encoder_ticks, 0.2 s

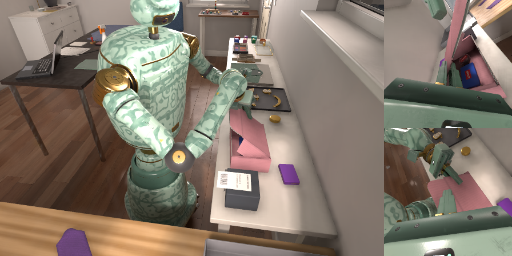R joints 67 11 -52 111 -140 105 -44, 409 89 215, -4 65 -76, 100 7 0, 0. L joints 2 50 -16 128 -102 30 -105, 438 148 130, 56 -80 -20, -56 -19 -80, 7. Torso joints 285. Base. Camera 644 -722 713, -39 70 -59, 88 48 -1
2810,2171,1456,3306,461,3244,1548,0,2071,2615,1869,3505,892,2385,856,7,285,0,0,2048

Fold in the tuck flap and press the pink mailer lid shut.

2805,2158,1445,3303,450,3234,1560,0,2071,2615,1869,3505,895,2385,851,0,285,0,0,2048
